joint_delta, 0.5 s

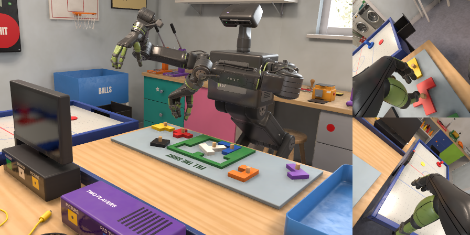R joints 104 49 -67 98 -104 97 -135, 515 -237 262, 0 0 -100, 100 0 0, 96, tips 15 -12 123, 21 106 124, 4 106 125, -13 107 122, -28 104 102. L joints 91 31 -83 89 113 -66 -35, 472 23 91, -3 -2 -100, 1 100 -2, 24, tips 15 -27 124, 24 -66 125, 6 -67 126, -10 -40 66, -21 -39 59. Torso joints 242. Base. Camera 1426 848 436, -72 -64 -27, -67 74 4

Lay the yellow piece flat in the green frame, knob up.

R500500500501500500501500 L500365471447443552569500t500500500i500501500m500500500r500500499l500500500 B500500500
